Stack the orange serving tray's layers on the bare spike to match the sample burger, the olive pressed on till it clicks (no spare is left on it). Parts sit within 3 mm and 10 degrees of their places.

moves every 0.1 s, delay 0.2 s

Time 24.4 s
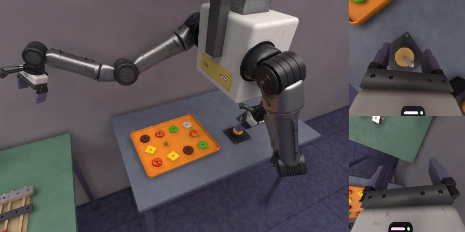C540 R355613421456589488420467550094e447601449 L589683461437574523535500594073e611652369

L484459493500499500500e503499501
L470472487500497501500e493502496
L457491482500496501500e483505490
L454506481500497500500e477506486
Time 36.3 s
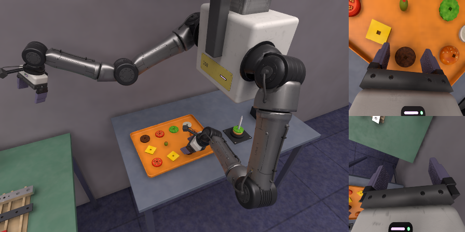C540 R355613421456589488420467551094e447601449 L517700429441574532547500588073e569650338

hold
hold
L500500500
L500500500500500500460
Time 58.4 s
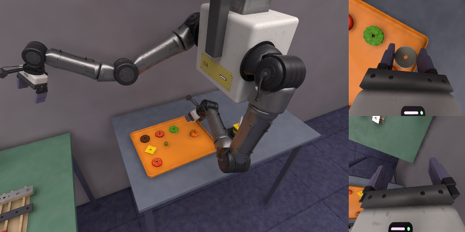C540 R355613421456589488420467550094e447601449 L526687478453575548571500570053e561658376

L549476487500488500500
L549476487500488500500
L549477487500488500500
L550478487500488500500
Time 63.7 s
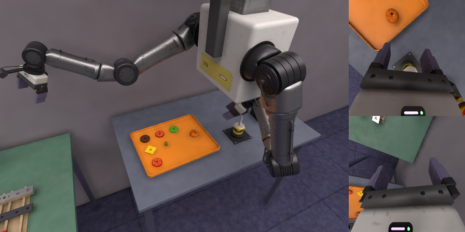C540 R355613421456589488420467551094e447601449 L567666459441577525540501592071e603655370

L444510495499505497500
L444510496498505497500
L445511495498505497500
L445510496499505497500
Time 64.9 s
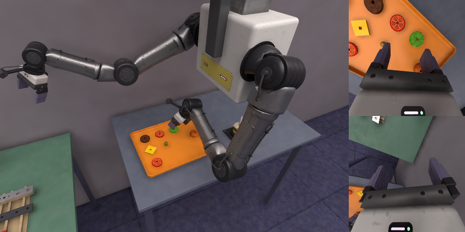C540 R355613421456589488420467550094e447601449 L496680453458585530560501580071e548654366

L445511495499504498500e445472494
L447513495499504498500e447469496
L454516496499503498500e457472501
L463520497499503498500e470480506
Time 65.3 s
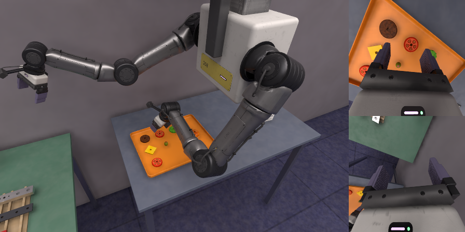C540 R355613421456589489420467551094e447601449 L473685451462587532565500576071e526644364

L474522498e479485507
L484521498e486489506
L491516498
L496510499
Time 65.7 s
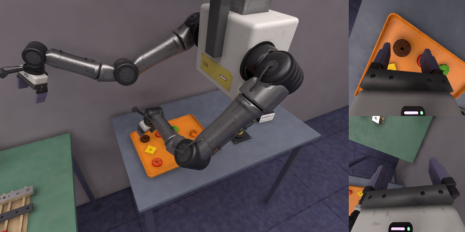C540 R355613421456589489420467551094e447601449 L460692450465588532567500574071e517638366

L499505500
L499503500
hold
hold
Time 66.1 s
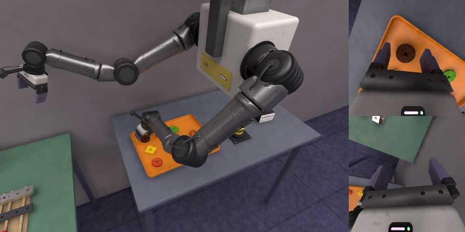C540 R355613421456589488420467550094e448601449 L457696449465588532567500574071e516636368

hold
hold
L501508501499501500500e496498502
L501516503e493495505
L501518502
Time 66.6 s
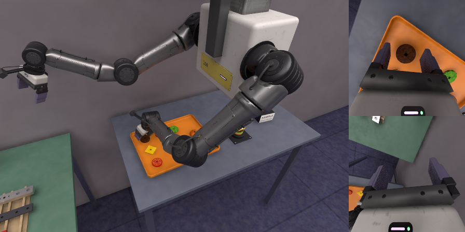C540 R355613421456589488420467550094e447601449 L457697450465588532567500574071e515636368

L500513501
L501508500
hold
hold
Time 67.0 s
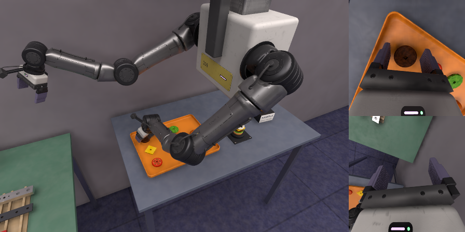C540 R355613421456589489420467551094e447601449 L457703450466588532568500573071e514636370

hold
L500500500500500500460
L500500500500500500460
L500500500500500500460
hold
L500500500500500500460
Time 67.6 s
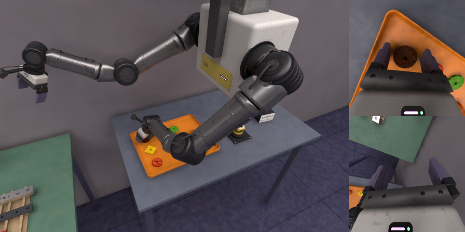C540 R355613421456589488420467550094e447601449 L457704450466588532568500573068e514636370

L500500500500500500460
L500500500500500500490
L500500500500500500490
L501493500500500500490
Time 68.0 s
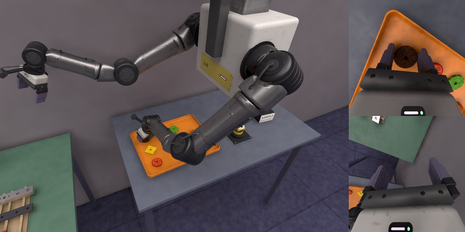C540 R355613421456589488420467550094e447601449 L458704450466588532568500573054e514636370

L503480500
L511469500500499500500
L524465502
L537469503500498500500
L547477504500498500500
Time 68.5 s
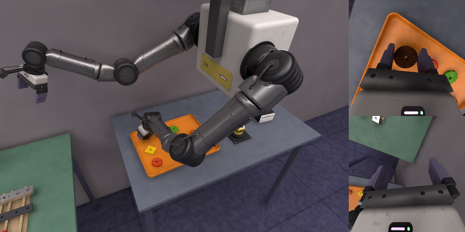C540 R355613421456589488420467550094e447601449 L461695450465588531568500574054e514635365

L553485504500497500500
L555488505500497499500e522516494
L555488505500497499500e523517497
L555488505500497500500e523516499
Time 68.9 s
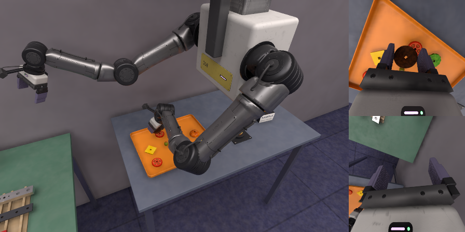C540 R355613421456589488420467551094e447601449 L480685452464588530565501576054e521639360

L555488505500497500500e523515501
L555488505500497500500e523515504
L554488504500497500500e523515506
L554487504500497500500e524515509
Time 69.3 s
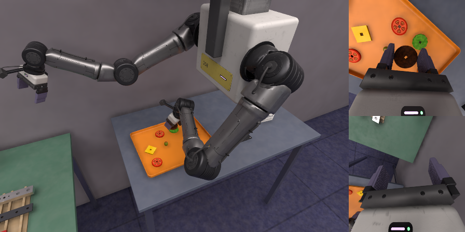C540 R355613421456589488420467550094e447601449 L499681454463588529562500578054e528644359

L554487504500497499500e525514511
L554488505499497499500e526514514
L554488505499497500500
L554487505500496500500
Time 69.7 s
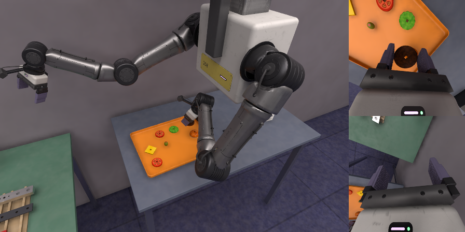C540 R355613421456589488420467550094e447601449 L524675456462588528558500581054e540651364

L554487504500496500500
L554488504500497500500
L554489504500498500500e543512517
L554491504500497500500e563512513
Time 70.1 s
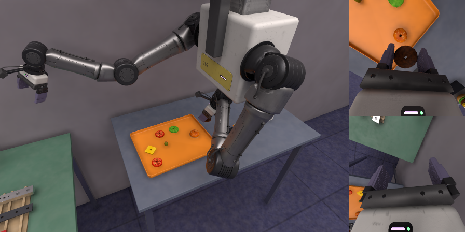C540 R355613421456589488420467550094e447601449 L546669458460588525554500584054e552656371

L556494504500497499500e577509509
L557496504500498500500e581503505
L552499504500498500500e577496501
L547501503e568491498
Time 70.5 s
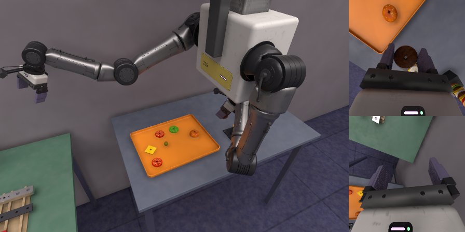C540 R355613421456589488420468550094e447601449 L568666460460588524551500586054e580660375

L538503503500499500500e555488496
L527503502e542489496
L516502502e527491497
hold
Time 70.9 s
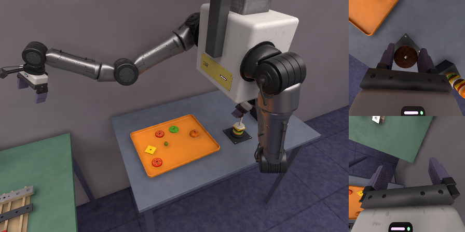C540 R355613421456589488420468550094e447601449 L585666461459588523549500587054e600657375

L501500500
hold
hold
L501504500e504499499
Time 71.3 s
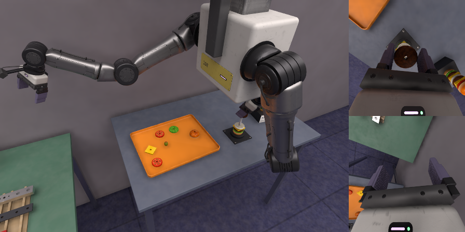C540 R355613421456589488420467551094e447601449 L589667461459588523549500587054e607654374

L501507500499500500500e508497498
L501510500e510496497
L500511500e508496496
L500513500e504499495
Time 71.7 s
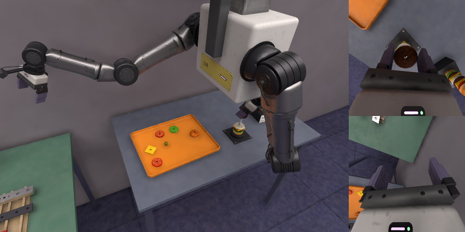C540 R355613421456589488420467550094e447601449 L589668461459588523549500587054e608654374

L500514500
L500518500
L500521500
L500524499
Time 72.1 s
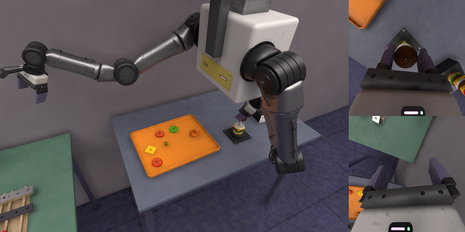C540 R355613421456589488420467550094e447601449 L589673462459588522549501587054e610653372

L500523500
L500518500
L500513500
hold
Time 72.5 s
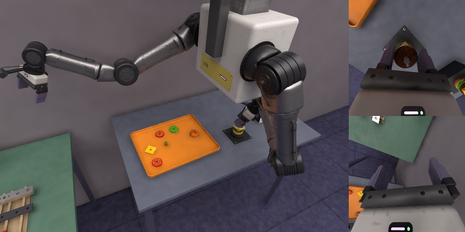C540 R355613421456589488420467551094e447601449 L589683461459588522549501587054e609654370

L500502500
hold
hold
L500500500
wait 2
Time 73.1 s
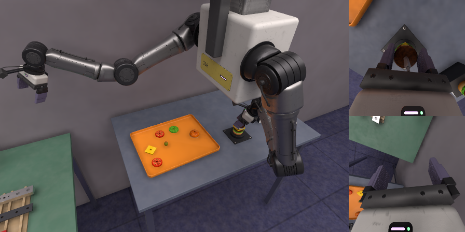C540 R355613421456589488420467550094e447601449 L589686461459588522549500587054e608654370

hold
L500500500500500500517
hold
hold
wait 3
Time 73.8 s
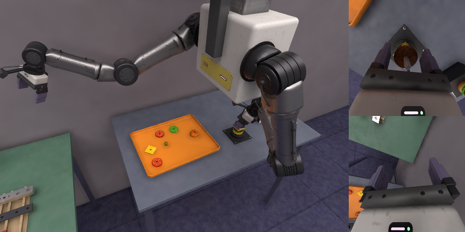C540 R355613421456589488420467550094e447601449 L589686461459588522549500587071e608654370

L500495500
L500483500
L499468500
L496456499
L486456497
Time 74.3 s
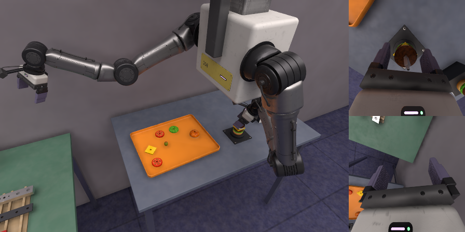C540 R355613421456589488420467551094e447601449 L589681461459588522549501587071e609653371

L467471492500499500500
L451489488500498500500
L443502486
L444507486500498500500
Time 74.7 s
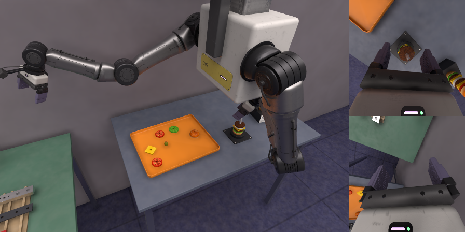C540 R355613421456589489420467550094e447601449 L581667459459589522548500588071e606655372

L444509486
L444510486499498500500
L444511485499498500500
L445511486500498500500
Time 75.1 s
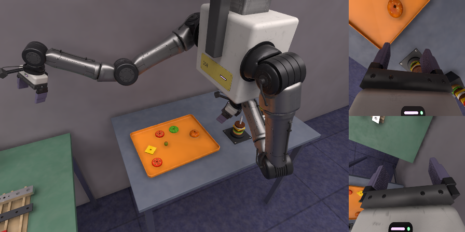C540 R355613421456589488420467551094e447601449 L558670453459589521546500589071e593658369

L445511486500498500500
L445511486500498500500
L444511486500498500500
L445511485500498499500
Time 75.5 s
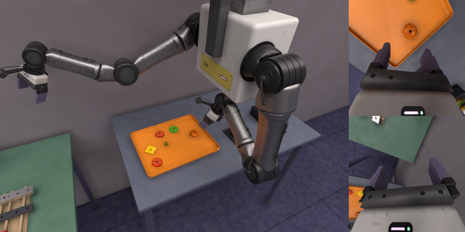C540 R355613421456589488420467551094e447601449 L535674447459589520544500590071e579659365

L445511486500498499500
L445511486500498500500e470496495
L445510486500498500500e471496497
L445510486e471495497
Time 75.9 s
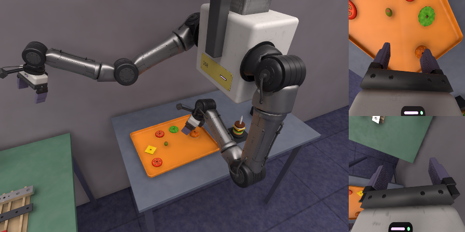C540 R355613421456589488420467551094e447601449 L515678442459589519542500591071e569658362

L445511486500498500500
L445511486
L447513486500498500500
L451515487e474492502
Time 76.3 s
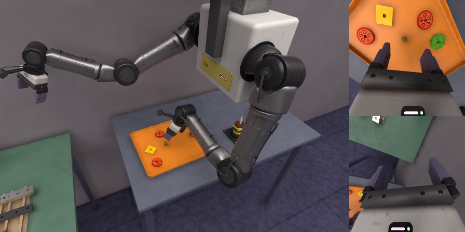C540 R355613421456589488420467551094e447601449 L490683435459590517539500592071e553655361

L461519489500499500500e481494504
L471522492e487496505
L481522495
L488518497
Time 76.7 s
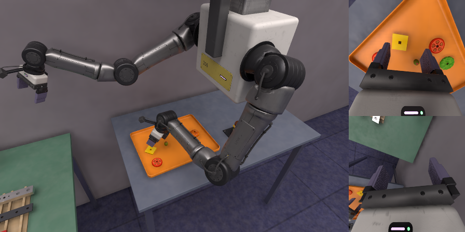C540 R355613421456589488420467551094e447601449 L472689431459590517538500593071e545653361

L495512499
L498506500
L500503500
L500501500
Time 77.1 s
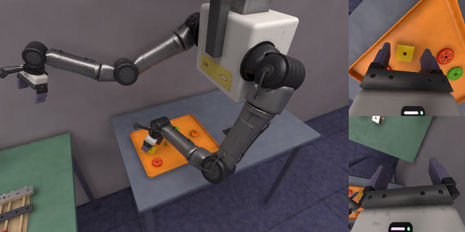C540 R355613421456589488420467551094e447601449 L466697429459590517537500593071e542652363

L500501500
hold
L500500500
hold
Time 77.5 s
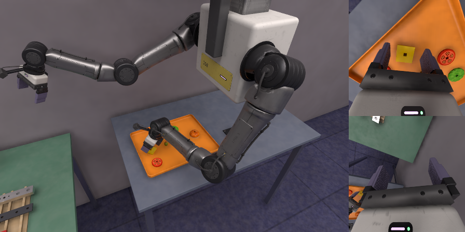C540 R355613421456589488420467550094e447601449 L466697429459590517537500593071e542652363

hold
L500508500
L500515500
L501517500
L501513500
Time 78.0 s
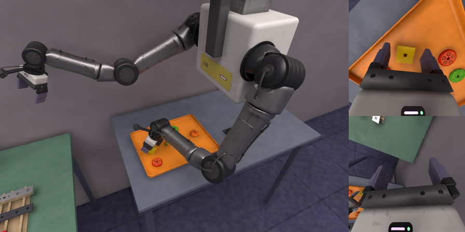C540 R355613421456589488420467551094e447601449 L466699429459590517537500593071e542652363

hold
L500502500
hold
hold
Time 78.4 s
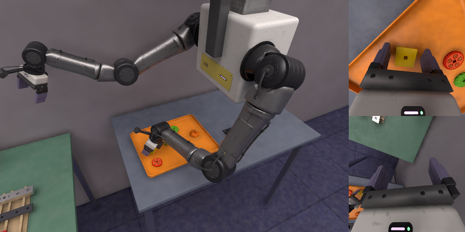C540 R355613421456589488420467551094e447601449 L466704429459590517537500593071e543652364

L500500500500499500460
L500500500500499500460
L500500500500500500460
hold
L500500500500500500460
L500500500500500500460
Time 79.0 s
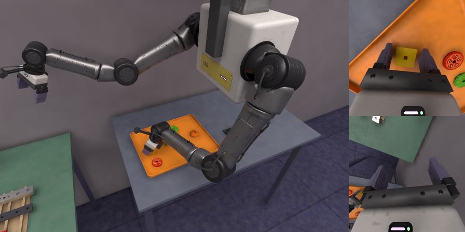C540 R355613421456589488420467550094e447601449 L467704429459590517537500593058e543652364

L500500500500500500490
L500500500500500500490
L501493500500500500490
L503481501500501500500
L510470503500503500500e503500494
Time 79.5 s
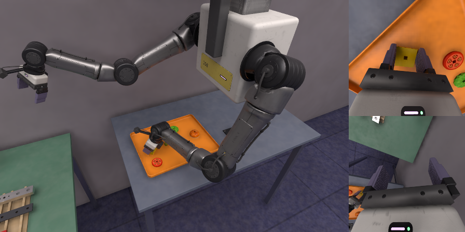C540 R355613421456589488420467551094e447601449 L467704429459590516537500593047e543652364

L522465507499505499500
L535469511500506499500
L544477513500507500500
L549484513500508500500
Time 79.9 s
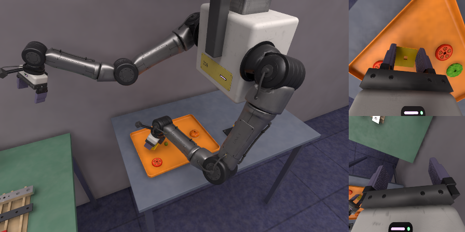C540 R355613421456589488420467550094e447601449 L471693430460590518540500591047e544652362

L551487514500509500500e523506495
L551487515500509499500e523506497
L551487515500510499500e522505498
L550487514500510500500
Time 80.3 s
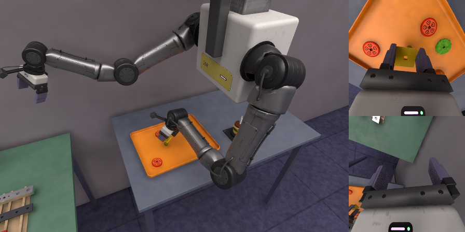C540 R355613421456589488420467550094e447601449 L490685436462590522550500587047e552654358

L550488514500510500500
L551487514500510500500e504500494
L551487514500511499500e502499495
L549488513500511500500
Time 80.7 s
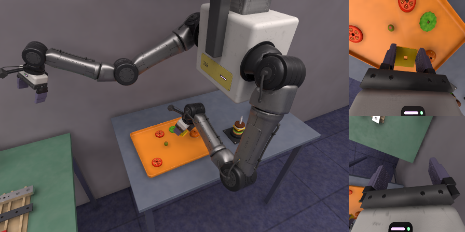C540 R355613421456589488420467551094e447601449 L510680442465590527562500579047e561656357

L551488514500511499500
L552487515500510499500
L550486514500510500500e517505511
L550487514500510500500e519505512
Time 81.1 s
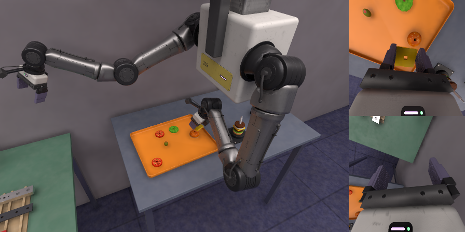C540 R355613421456589488420467550094e447601449 L534674448471590533574500567047e565656357

L551488514500510500500e519504513
L552489514500510499500e520504515
L551491514500509499500e521503515
L552493514500509500500e522503515
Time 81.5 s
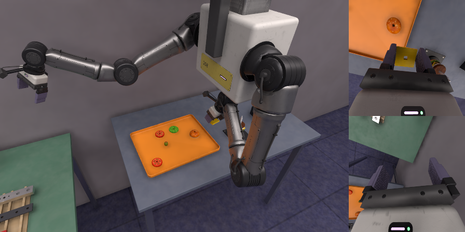C540 R355613421456589488420467550094e447601449 L555668454475590536583500556047e573658363

L552495514500508500500e523501515
L550499513500507500500e523501514
L545501512500506499500e522500511
L536503509500504499500
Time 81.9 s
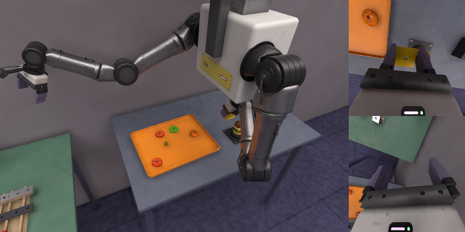C540 R355613421456589488420467550094e447601449 L576666460480590539589500546047e582659369

L526503507500502500500e519498505
L516502504e517498502
Le511498500
hold
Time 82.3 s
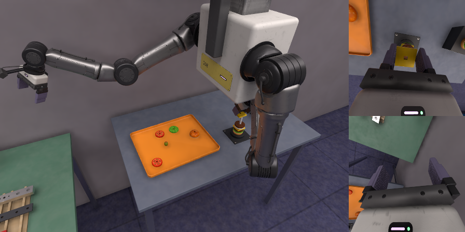C540 R355613421456589488420467550094e447601449 L589667464482590540591500542047e590659371

hold
hold
L501504499
L501508497
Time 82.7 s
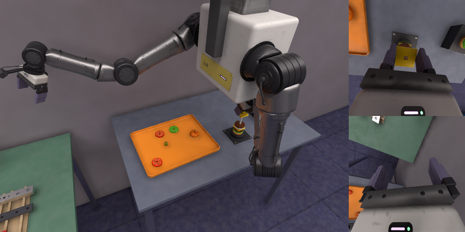C540 R355613421456589488420467551094e447601449 L590667464482590540591500542047e591658371

L501511497501500500500
L500512499
L500513500
L500514500
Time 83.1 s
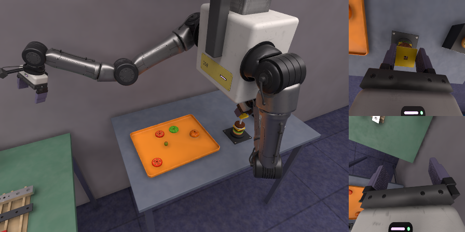C540 R355613421456589488420467551094e447601449 L591670463482590540591500542047e590658369

L500516500
L499518500
L499517500
L500517501
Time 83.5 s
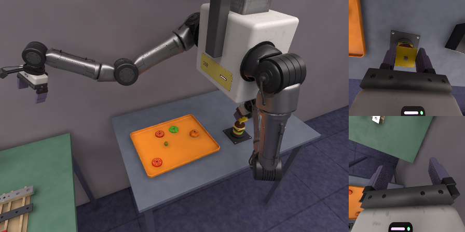C540 R355613421456589488420467551094e447601449 L591675463482590540591500542047e590658367

L500514501
L499510500
hold
hold
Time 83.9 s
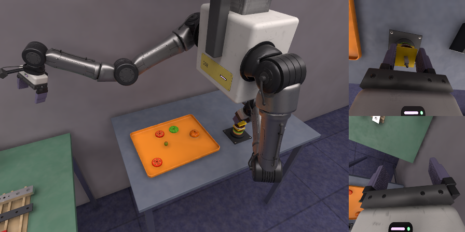C540 R355613421456589488420467551094e447601449 L591682463482590541591500542047e589658365

L500501500500500500522
hold
hold
hold
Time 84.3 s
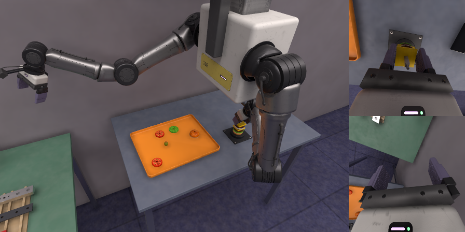C540 R355613421456589488420467550094e447601449 L591683463482590541591500542051e588658365

L500500500
hold
L500498500
L500487500
L499473500
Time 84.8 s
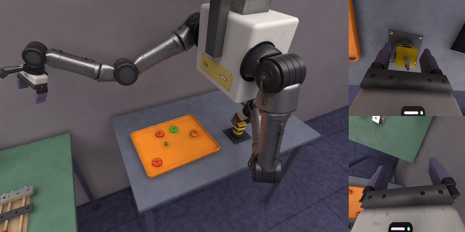C540 R355613421456589488420467550094e447601449 L591683463482590541591500542069e588658365

L495462499500498500500
L487460495499495500500
L472472488499491500500
L459488482500489500500
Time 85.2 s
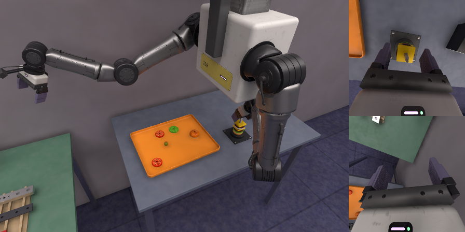C540 R355613421456589488420467551094e447601449 L590674463482590541591499542069e589658367

L452501478500487500500
L451506477500485500500e489498481
L452508478499484500500e491497482
L453509478500483500500e490497483
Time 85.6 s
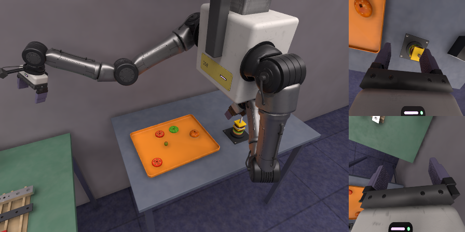C540 R355613421456589488420467551094e447601449 L573667455475590536582499557069e585658362

L452510478500483500500e489497484
L452510477500482500500e490497487
L453509477499482500500e491497489
L453510478499482501500
